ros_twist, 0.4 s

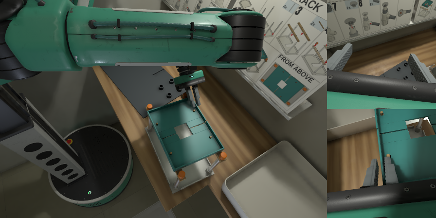R 508 -336 1010, -13 -77 -62, -99 16 1, 13. L 556 154 1233, 75 -45 -48, -54 -84 -6, 110. Base. Camera 137 -609 1610, 34 44 -83, 84 -54 6

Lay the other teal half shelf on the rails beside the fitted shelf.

right_twist: {linear: {x: 0.004, y: 0.020, z: 0.113}, angular: {x: 0.00, y: 0.00, z: 0.00}}
right_gripper: {position: 0.030}
left_twist: {linear: {x: 0.000, y: 0.000, z: 0.000}, angular: {x: 0.00, y: 0.00, z: 0.00}}
left_gripper: {position: 0.110}
cmd_vel: {linear: {x: 0.000, y: 0.000}, angular: {z: 0.000}}
